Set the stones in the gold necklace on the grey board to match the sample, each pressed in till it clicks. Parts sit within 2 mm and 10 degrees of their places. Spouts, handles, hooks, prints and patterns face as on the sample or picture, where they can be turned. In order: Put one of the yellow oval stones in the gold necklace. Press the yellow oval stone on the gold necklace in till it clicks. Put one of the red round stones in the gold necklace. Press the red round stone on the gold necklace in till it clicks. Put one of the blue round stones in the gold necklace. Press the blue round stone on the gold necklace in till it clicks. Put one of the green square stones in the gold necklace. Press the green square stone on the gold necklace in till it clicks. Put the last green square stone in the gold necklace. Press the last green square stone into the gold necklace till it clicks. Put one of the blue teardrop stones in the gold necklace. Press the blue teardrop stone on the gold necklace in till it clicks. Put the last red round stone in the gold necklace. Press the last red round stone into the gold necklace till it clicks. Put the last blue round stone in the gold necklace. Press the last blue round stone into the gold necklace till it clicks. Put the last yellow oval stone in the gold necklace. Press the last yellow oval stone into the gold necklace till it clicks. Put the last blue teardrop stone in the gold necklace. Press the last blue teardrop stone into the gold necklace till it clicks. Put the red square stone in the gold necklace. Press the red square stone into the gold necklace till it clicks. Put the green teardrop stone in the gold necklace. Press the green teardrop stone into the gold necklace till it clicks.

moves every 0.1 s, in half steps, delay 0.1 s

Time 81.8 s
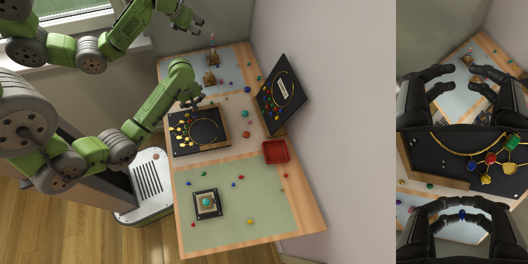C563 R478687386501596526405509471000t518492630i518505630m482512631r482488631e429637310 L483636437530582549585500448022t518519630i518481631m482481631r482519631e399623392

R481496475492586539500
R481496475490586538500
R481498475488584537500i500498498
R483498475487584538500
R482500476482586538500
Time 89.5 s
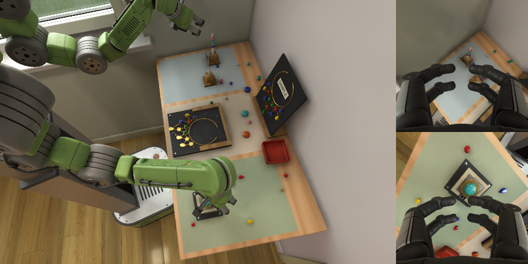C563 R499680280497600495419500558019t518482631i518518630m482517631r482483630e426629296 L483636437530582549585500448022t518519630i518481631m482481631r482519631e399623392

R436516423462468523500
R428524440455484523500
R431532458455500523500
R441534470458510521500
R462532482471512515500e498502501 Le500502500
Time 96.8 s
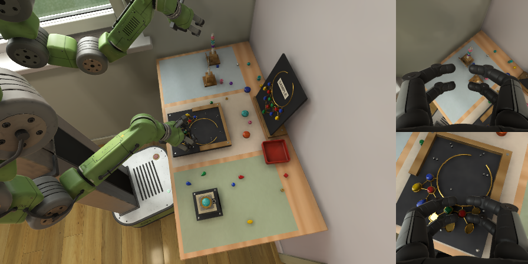C563 R476692346547584528552500414014t518485631i518515631m482515631r482485631e396626272 L483636437530582549585500448022t518519630i518481631m482481631r482519631e399623392

R500486500
R500488500
hold
hold
R497500499
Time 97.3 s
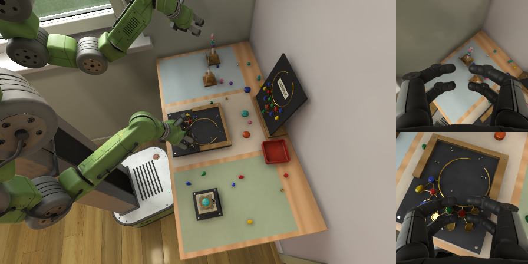C563 R476690346547584528552500414014t518485631i518515631m482515631r482485631e396625272 L483636437530582549585500448022t518519630i518481631m482481631r482519631e399623392

hold
R500498500t500504500i500497500m500497500r500503500
R505498504t500506500i500495500m500495500r500505500
R509498506t500506500i500495500m500495500r500505500
R506500506t500504500i500495500m500495500r500505500e502514506 Le500498500
Rt500503500i500495500m500495500r500505500e501516502 Le500496500
R500504500t500503500i500495500m500495500r500505500
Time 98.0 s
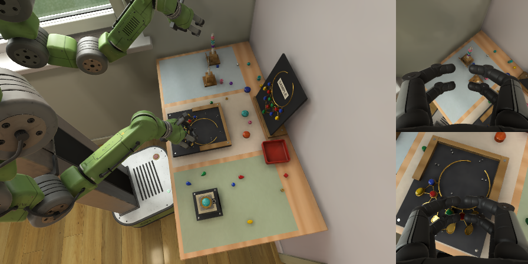C563 R477690347547584528552500414003t518491631i518510631m482510631r482490631e396626273 L483636437530582549585500448022t518519630i518481631m482481631r482519631e399623392

R499510498t500504500i500496500m500495500r500505500
R497514499t500502498i500496497m500497498r500503498
R496520498t500503498i500494497m500495498r500505498
R496526498t500502498i500495497m500497499r500503499
R498528497
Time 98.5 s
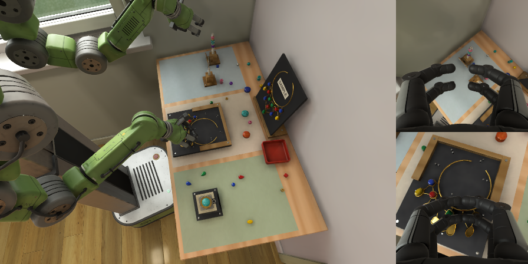C563 R478691347547584528552500415000t518494630i518506631m482506629r482494629e397628274 L483636437530582549585500448022t518519630i518481631m482481631r482519631e399623392

R497528495
R497528495m500496501
Rt500501499i500497498m500497501
hold
Rr500502502
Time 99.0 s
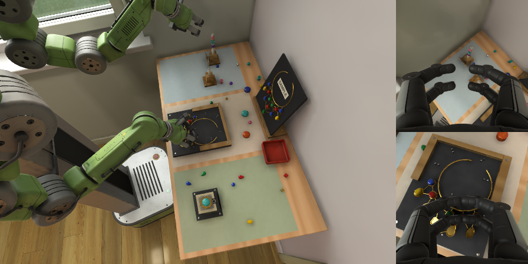C563 R478691347547584528552500415000t518493631i518506631m482507627r482494627e397628274 L483636437530582549585500448022t518519630i518481631m482481631r482519631e399623392

Rr500502502
R496524493
R496510493
R497494492500502500500t500501499m500497502e493508493 Le500498500
R504482488502510499500t500498499i500501499m500501501r500498501
R515474480503520498500t500493500i500508500m500507501r500492501
R527476468502536499500t500490501i500512501m500511501r500488501
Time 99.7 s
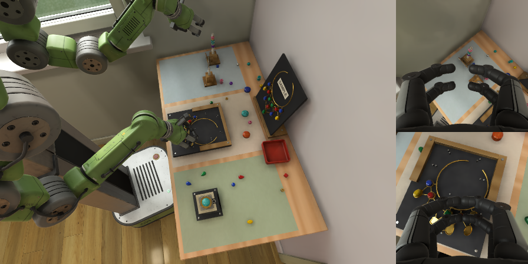C563 R479689346547584526548500412000t518492630i518506630m482507630r482493630e396629273 L484636437530582549585500448022t518519630i518481631m482481631r482519631e399623392

R536484457499552498500t500491501i500511501m500510501r500490501
R543488449499566498500t500495500
R547492444499572498500m500502500
R547492444499572498500t500501500i500500499r500500499
R544494447499572498500t500501500i500499500r500501500
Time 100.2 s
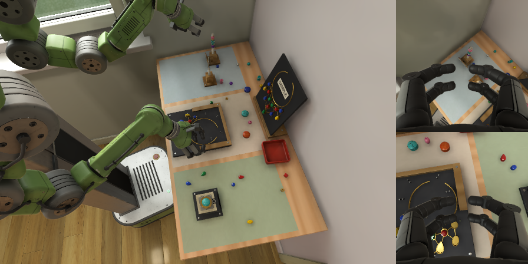C563 R489686332555584499497500400020t518482631i518518631m482518631r482482631e399631278 L483636437530582549585500448022t518519630i518481631m482481631r482519631e399623392

R541496446500574500500
R541496446500574500500
R541498446497574499500
R539500447497572499500
R538500448499572498500
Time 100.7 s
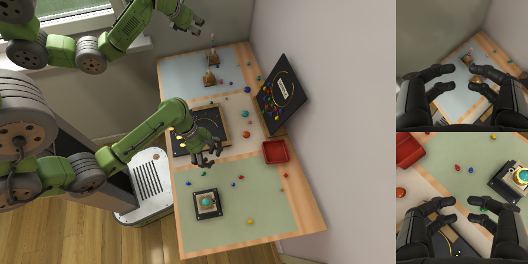C563 R500685317542584466437500423018t518483631i518517631m482518631r482483631e411634291 L483636437530582549585500448022t518519630i518481631m482481631r482519631e399623392

R536500447500572500500
R536502449498574501500
R536502449498572501500
R535504452499570498500
R534506453499568498500
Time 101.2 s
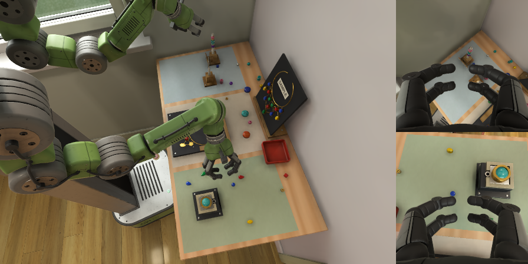C563 R509686303512584446403500478018t518483631i518517631m482518631r482483631e430633303 L483636437530582549585500448022t518519630i518481631m482481631r482519631e399623392

R530510458500560500500
R525510466500550500500
R518512476500534500500
R512512485500518500500
R504508492499508498500
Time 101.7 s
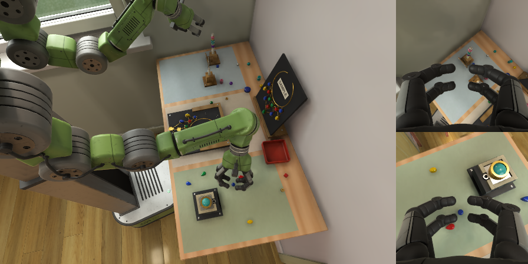C563 R516689294487583446403499523018t518483631i518517631m482518631r482483631e449630306 L484636437530582549585500448022t518519630i518481631m482481631r482519631e399623392

hold
hold
hold
R498512501e503492501 Le497490499
R498524501
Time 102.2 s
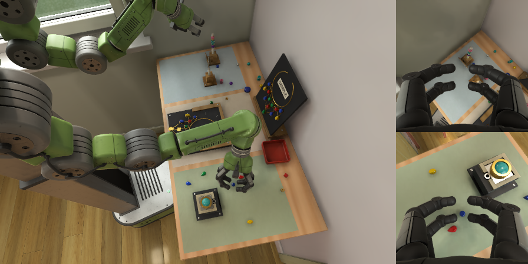C563 R516690294487583446403500525018t518483631i518517631m482518631r482483631e451630306 L483636437530582549585500448022t518519630i518481631m482481631r482519631e399623392

R498526501
R497522502t500502500i500497500m500497500r500503500
R498514501t500505500i500495500m500495500r500505500
R498510501i500495500m500495500r500505500
R499506498t500504500i500494500m500495500r500505500
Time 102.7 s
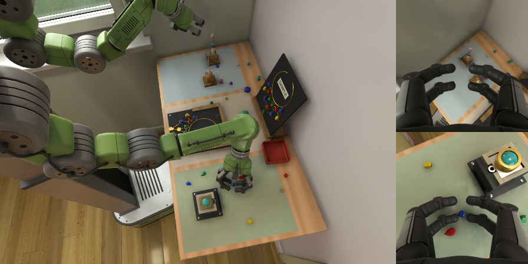C563 R516696294486583446403500525012t518486631i518514631m482515631r482486631e452630307 L484636437530582549585500448022t518519630i518481631m482481631r482519631e398622392

Rt500503500i500494500m500495500r500505500
Rt500503500i500494499m500495500r500505500
Rt500503500i500494500m500500499r500500499
Rt500504500i500496500m500500499r500500499
Rt500504500
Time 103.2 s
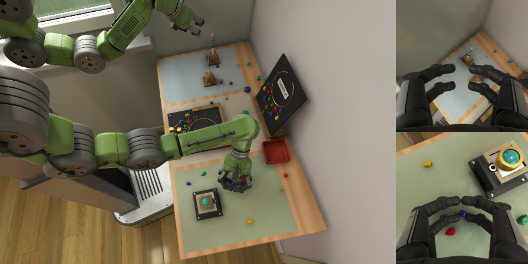C563 R516696294487583446403500524000t518491631i518506631m482513631r482488631e452631307 L483636437530582549585500448022t518519630i518481631m482481631r482519631e398622392

Rt500504500
Rt500500499i500496498m500497499r500503499
Rt500500498i500495497
hold
R497500499
R496496501500498500500i500497498
R488482508500492500500t500502499m500497499
R481468518500482500500
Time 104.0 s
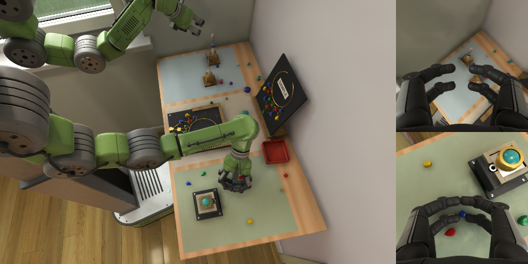C563 R516696294487583446403500524000t518491630i518504631m482513630r482488631e451631307 L483636437530582549585500448022t518519630i518481631m482481631r482519631e398622392

R466462535500462500500
R451464550500444500500
R444470560500434500500
R443478562498430501500
R443484565498428501500
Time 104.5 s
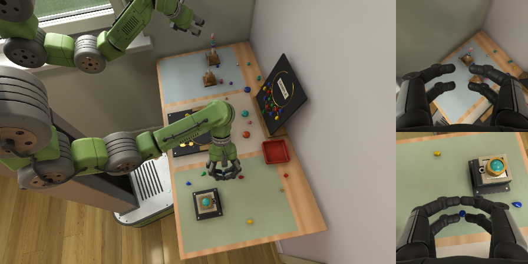C563 R507688304508583446401501486000t518491630i518504631m482513631r482488631e433632304 L483636437530582549585500448022t518519630i518481631m482481631r482519631e398622392

R443488565500428500500
R443492565501428502500
R443496565501428502500
R442500568500428500500t500501499i500498498
R441504566500430500500
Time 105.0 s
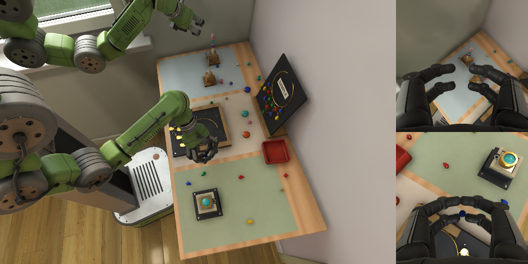C563 R493685322540583461430500428000t518491630i518504631m482513631r482489631e414632292 L483636437530582549585500448022t518519630i518481631m482481631r482519631e398622392

R446508560501438502500
R456512549501450502500
R469518533503468501500
R480518521503482501500
R489512509
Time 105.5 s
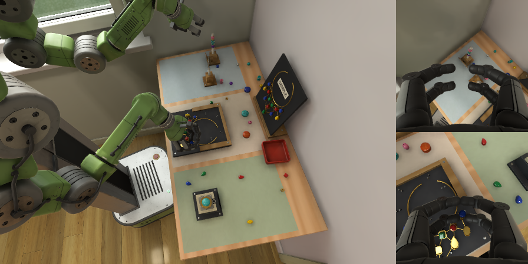C563 R482687336553583484472500404000t518491630i518504630m482513631r482489631e408631281 L483636437530582549585500448022t518519630i518481631m482481631r482519631e398622392

hold
R499500498500500500500
hold
R497500499e500490500 Le497490499
R498506501
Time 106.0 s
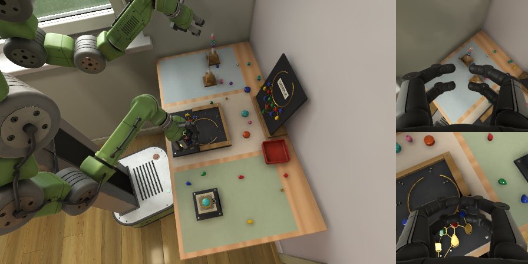C563 R481689338554583486475500403000t518491630i518504630m482513631r482489631e408632280 L483636437530582549585500448022t518519630i518481631m482481631r482519631e398622392

R498512501
R500514500
R500510500i500498499
R499508498t500499500i500502500m500498499r500501499
R497506499t500495500i500508500m500501499r500498499
